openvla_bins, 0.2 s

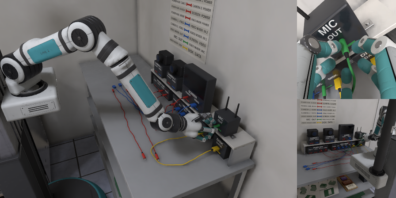R 267 123 934, 87 15 47, -35 86 37, 37, tips 0 -26 147, 25 -8 146, 16 21 147, -16 22 147, -25 -8 146. Base. Camera 755, 0 -85 -53

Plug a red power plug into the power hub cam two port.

123 122 122 128 128 128 80 128 123 128 134 126 128 131 132 128 124 132 128 123 126 128 128 128 128
